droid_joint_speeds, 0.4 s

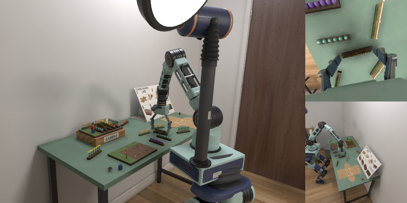R joints -11 37 -24 102 20 45 39, 524 -64 30, 0 0 -100, 88 48 0, 116. Torso joints 288. Base. Camera -677 740 554, 83 -51 -22, -51 -86 3

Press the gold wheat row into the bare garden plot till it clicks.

[0.00, 0.00, 0.00, 0.00, 0.00, 0.00, -0.02, 0.45, 0.000, 0.000, 0.000, 0.000]
